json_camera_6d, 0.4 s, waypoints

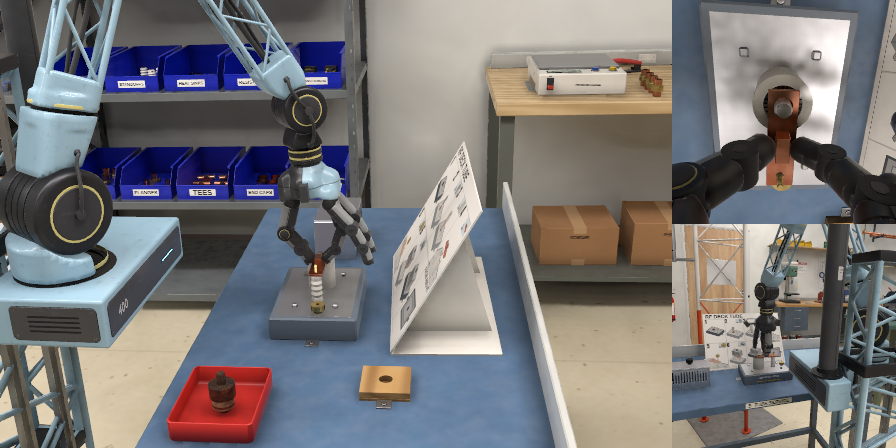R -33 53 1520, 12 94 33, 99 -7 -15, 10, tips 0 -19 175, 30 94 177, 0 15 178, -30 95 176. Camera 1520, -4 -93 -36
{"arm": {"position": [-0.033, 0.053, 1.520], "rotation": [0.119, -0.346, 0.931, 0.986, -0.069, -0.151], "gripper": 0.010, "thumb": [0.000, -0.019, 0.175], "index": [0.030, 0.094, 0.177], "middle": [0.000, 0.015, 0.178], "ring": [-0.030, 0.095, 0.176]}}

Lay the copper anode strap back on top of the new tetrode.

{"arm": {"position": [-0.034, 0.029, 1.510], "rotation": [0.119, -0.347, 0.930, 0.986, -0.068, -0.152], "gripper": 0.016, "thumb": [0.000, -0.021, 0.175], "index": [0.030, 0.108, 0.170], "middle": [0.000, 0.019, 0.178], "ring": [-0.030, 0.108, 0.169]}}
